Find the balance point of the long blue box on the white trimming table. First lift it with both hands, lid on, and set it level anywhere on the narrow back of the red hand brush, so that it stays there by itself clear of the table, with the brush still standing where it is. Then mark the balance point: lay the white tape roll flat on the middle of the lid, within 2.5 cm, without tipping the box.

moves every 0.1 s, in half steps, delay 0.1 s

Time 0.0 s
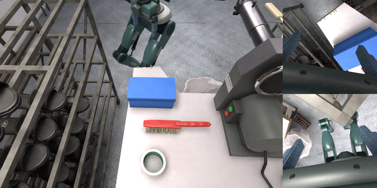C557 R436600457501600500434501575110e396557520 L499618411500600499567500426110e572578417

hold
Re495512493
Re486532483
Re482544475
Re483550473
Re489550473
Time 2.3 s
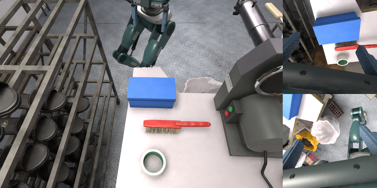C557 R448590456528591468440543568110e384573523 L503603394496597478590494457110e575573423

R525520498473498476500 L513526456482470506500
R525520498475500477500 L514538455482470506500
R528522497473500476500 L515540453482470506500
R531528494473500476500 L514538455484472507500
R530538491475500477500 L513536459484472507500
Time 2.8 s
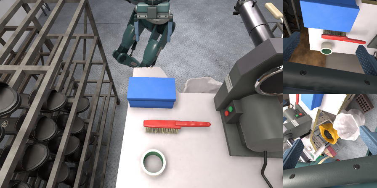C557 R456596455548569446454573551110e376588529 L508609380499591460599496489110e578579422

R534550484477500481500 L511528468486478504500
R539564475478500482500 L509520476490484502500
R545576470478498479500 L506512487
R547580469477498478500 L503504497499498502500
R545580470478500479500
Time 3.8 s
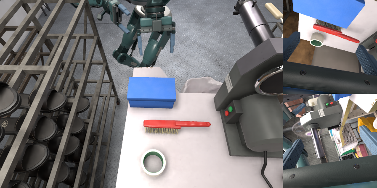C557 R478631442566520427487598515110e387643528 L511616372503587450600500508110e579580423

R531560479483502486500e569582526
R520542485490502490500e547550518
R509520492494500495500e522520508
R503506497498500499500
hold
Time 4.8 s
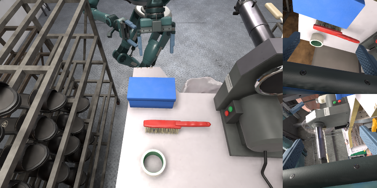C557 R487648436566500425500600499110e402661533 L511617372503587450600500508110e579581423

R500548500e500542503 L500548500e500540500
R500548500e500540503 L501546498e500540500
R500542500e499538502 L501540498e498538499
R500536500e498538499 L500536500e498538499
R500526500e500538497 L500526500e497536497
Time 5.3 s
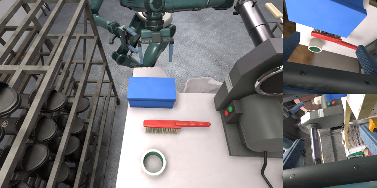C557 R487661436566500425500600500110e402671534 L511630371503587450600500508110e579591423

hold
hold
hold
hold
hold
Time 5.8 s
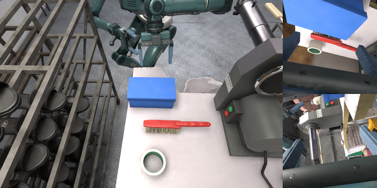C557 R487663436566500425500600499110e402676533 L511632371504587450600500508110e579596423

L497510487501500498500
L494520469503502500500
L490532443507506501500
L487542425510508500500
L491548423511506499500e467528462
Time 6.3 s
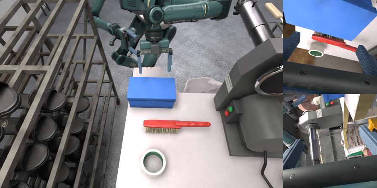C557 R487663436566500425500600499110e402676533 L509637362502589454600500505110e576600418

L493544430510504500500e471476481
R499498502 L490540430507506501500e457436486
L490544421508508499500e444438480
L488552423510508500500
L490556443506506502500
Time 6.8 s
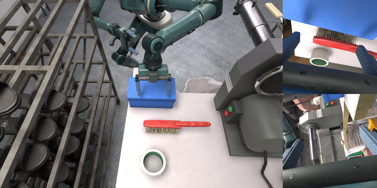C557 R486663436566500425500600500110e402676533 L506650342501593463600499499110e565594411

L494554469503504503500
L495544496
L498530519
L499516538500502500500
L498504550503504500500
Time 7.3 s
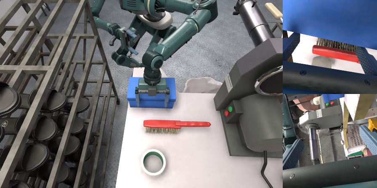C557 R486663436566500425500600500110e402676533 L505661338499594466600500496110e559595407

L495502563507510498500
L493502572511516496500
L489502576514520496500
L489502576517520496500e522528508
L491504580517522496500e519526508
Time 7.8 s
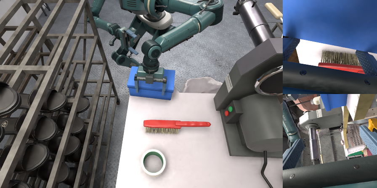C557 R486663436567500425500600499110e401676533 L503662357497597474599498483110e567600411

L491504583517524496500e516518508
L490502585518524497500
L489502582518522497500
L491502580517522496500
L493500577514518496500
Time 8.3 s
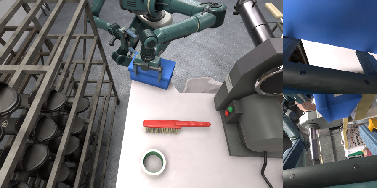C557 R486663436566500425500600499110e402676533 L501663380497599490592499462110e572604413

L498500563510512498500
L498500543506506499500
L498498522
L495490503501500498500
L490476484
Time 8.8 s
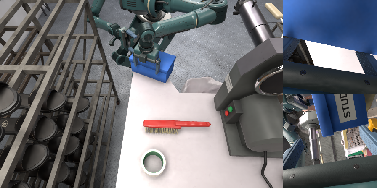C557 R486663436566500425500600499110e402676533 L500663392499600496589500454110e573602415

L486460470
L485440464
L483432468
L485444474
L491466482
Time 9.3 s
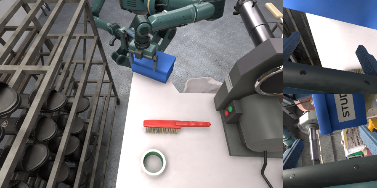C557 R486663436566500425500600499110e402676533 L496650386499600497589499454110e567595412

L496486492
hold
hold
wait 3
L497500500502498504500
L489500501504494511500e506504502
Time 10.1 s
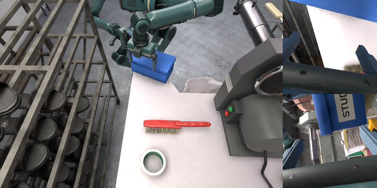C557 R486663436566500425500600499110e402676533 L495646383499600497589500454110e565591413

L480498499508492519500e509504505
L470496499511488527500e513510506
L460492495515482538500e516516506
L451484491517478545500e516518506
L443472481521474553500e519526505
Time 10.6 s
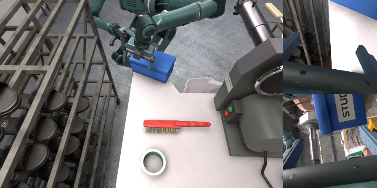C557 R486663436566500425500600499110e402676533 L487644383472596505590528467110e568594414

L439460470523468560500e519530505
L439446455523462566500e519532505
L443432437525456570500e516536503
L452422417527450574500e513540500
L469416396529444575500e510544498
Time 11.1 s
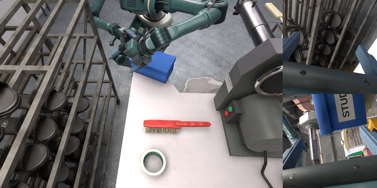C557 R486663436566500425500600500110e402676533 L471630370420560504560579508110e573602415

L490416377533440574500
L511428364537436572500
L532446351539432569500
L552466346542432563500
L567492350545432558500
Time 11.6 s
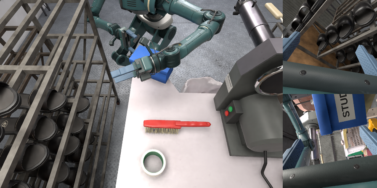C557 R486663436566500425500600499110e402676533 L472611338407507465489587548110e573613413

L572520362549432551500
L575544375551434542500
L571560395550440536500
L568576414554442532500
L558586436552448525500e470508480
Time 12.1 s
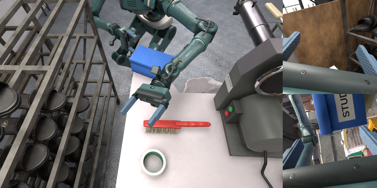C557 R486663436566500425500600500110e402676534 L493621300449502414420536549110e567621408

L547584459550454518500e470502480
L538574476545460514500e473496483
L530570489541464510500e475498487
L525556498535470508500e476496485
L519548505532476505500e479494488
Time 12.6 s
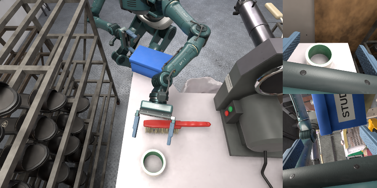C557 R486663436566500425500600500110e402676533 L504642292482536409403506522110e559622403

L512536507526482503500e482494490
L508526509519488502500e488494493
L506516505512492502500
L503508503506496499500
L500504500503498500500
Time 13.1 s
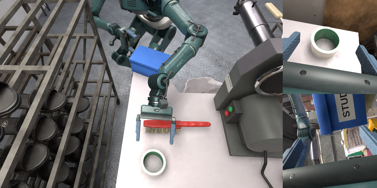C557 R486663436566500425500600499110e402676533 L507650293492553415400500509110e555621401

L500500500
hold
hold
L501510496
L500524490
L498540483
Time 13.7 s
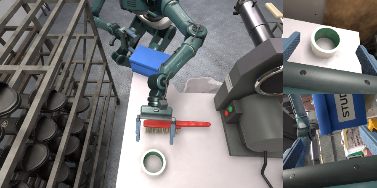C557 R486663436566500425500600499110e402676533 L507651293492553416400500509110e554621401

L498552477
L497556472
L498552467498500499500
L496544463
L495534465
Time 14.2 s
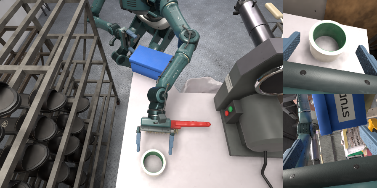C557 R486663436566500425500600500110e402676533 L507664286493553415400500509110e546626398

L495528468
L499522470
L498516477
L499510486
L501504493
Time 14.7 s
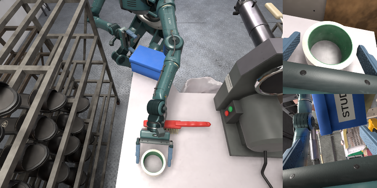C557 R486663436566500425500600500110e402676533 L506671278493553415400500509110e529630396

hold
L500500500
hold
hold
L500500500500500500460
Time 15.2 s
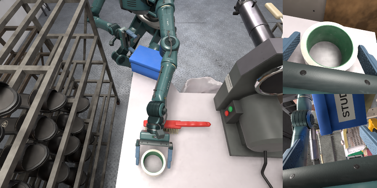C557 R486663436566500425500600500110e402676533 L506672277493553415400500509110e526631396

L500500500500500500460
L500500500500500500460
L500500500500500500460
L500500500500500500460
L500500500500500500490
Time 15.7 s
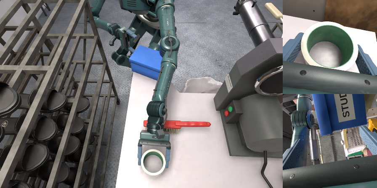C557 R486663436566500425500600500110e402676533 L506672277493553415400501509093e526631396

L500500500500500500490
L500500500500500500490
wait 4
L500490500
L500474500
L500450503502500501500
L499432507
L496422520
L492426538500502500500
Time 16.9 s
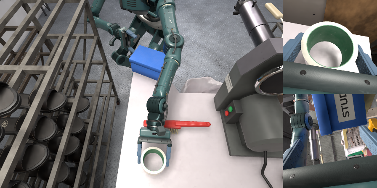C557 R486663436566500425500600500110e402676533 L506663278493553416400500509093e532626396

L490446562
L488466581
L485482594500502500500
L481492601
L483498603502502501500
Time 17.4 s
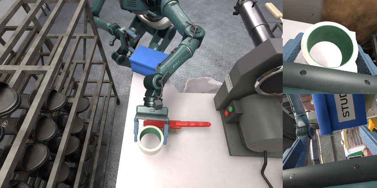C557 R486663436567500425500600499110e401676533 L503649296492553416400500510093e554621401

L483504600502502501500
L481508601
L482510604500502500500
L483512605
L483518603503502500500
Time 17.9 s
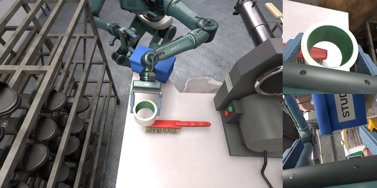C557 R486663436567500425500600499110e401676533 L498649324490552415401500511093e568619409

L484536588
L488556571
L491570552
L493566533500502500500
L496550517
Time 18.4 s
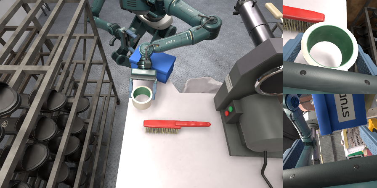C557 R486663436566500425500600500110e402676533 L495661346489553416401500512093e571619411

L498530506
L500512500
hold
hold
hold
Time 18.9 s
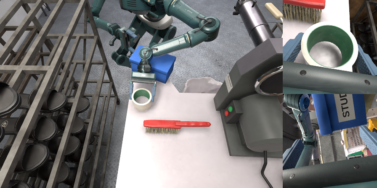C557 R486663436566500425500600500110e402676533 L494668348489553416401500513093e571620411

L500500500
L499502502
L497506500
L497506500
L500506500500498500500
L500506500
L500506500
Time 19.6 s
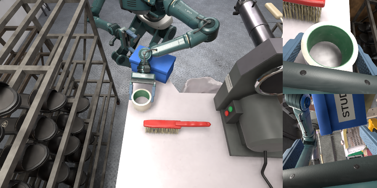C557 R486663436566500425500600500110e402676533 L494670348489553416401500512093e570620410

L500506500
L500504500
L499506502
L499506502
L500506500
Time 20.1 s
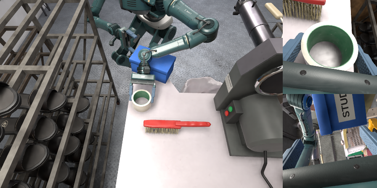C557 R486663436566500425500600500110e402676533 L494671348490553416401500512093e569621410

L501506498
L500506500
L500500500
hold
hold
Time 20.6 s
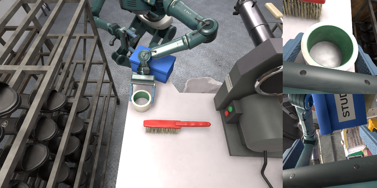C557 R486663436566500425500600499110e402676533 L494672348490553416401500512093e569621410

hold
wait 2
L502500501500500500517
hold
L500500500
hold
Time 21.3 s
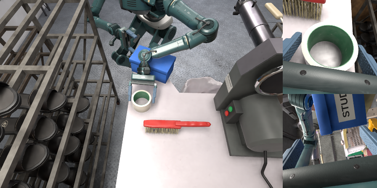C557 R486663436566500425500600500110e402676533 L494672348490553416401500512109e569621410

L500496503
L501492508
L502482520
L503470531
L505464538
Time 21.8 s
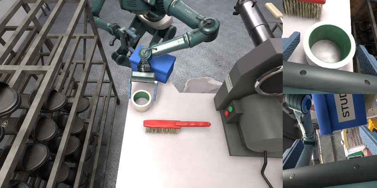C557 R486663436566500425500600500110e402676533 L494670350490553416401500512110e570620410

L505460541
L504466537
L502476525
L501486514
hold
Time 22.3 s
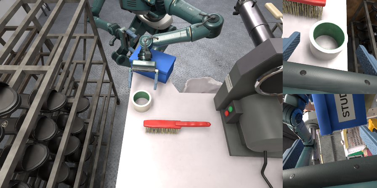C557 R486663436566500425500600499110e402676533 L495661360490553416401500512110e574618413

L502500501
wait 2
R500496500 L500496500
R500484500e500484500 L500484500e500484500
R500468500e500466500 L500468500e500466500
R500460500e500458500 L500460500e500458500
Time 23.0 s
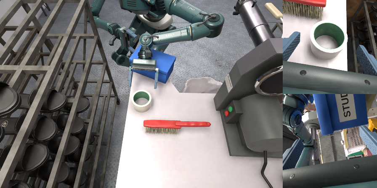C557 R486662436566500425500600500110e402675533 L495659361490553416401500512110e574616414

R500468500e500464500 L500466500e500464500
R500480500e500478500 L498480499e500478500
hold
hold
hold
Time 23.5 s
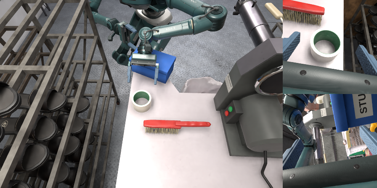C557 R486654436566500425500600499110e401667533 L495651361490553416401500512110e574608414

hold
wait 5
Le502490501
Re499500502 L502500501e498486499
Le498484499
L502502501
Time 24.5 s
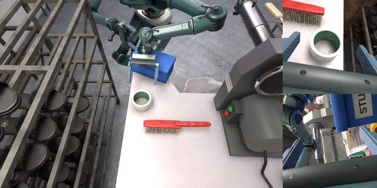C557 R486654436566500425500600499110e401667533 L495651361490553416401500512110e574608414

hold
Re500502500 Le498490499
hold
Le497484500
L501500498
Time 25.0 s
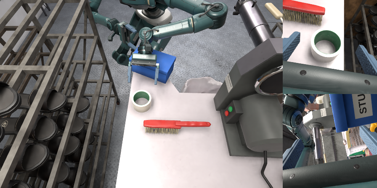C557 R486655436566500425500600500110e401667533 L495652361490553416401500512110e574605413

Le494480498
hold
Le494476498
Le490466497
L502500501e487458497
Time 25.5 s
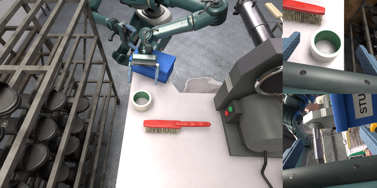C557 R486654436566500425500600499110e402667533 L495651361489553416401500513110e573600413

Le488462498
L500500500
hold
hold
hold
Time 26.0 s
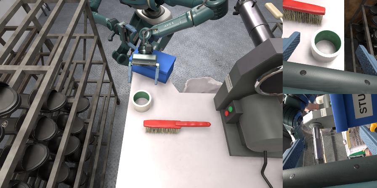C557 R486655436566500425500600500110e402667533 L495651361489553416401500513110e570594412

L507498498499502494460
L518494494498506490460
L529488490494512482460
L539484488493514476461
L547482487492516472500
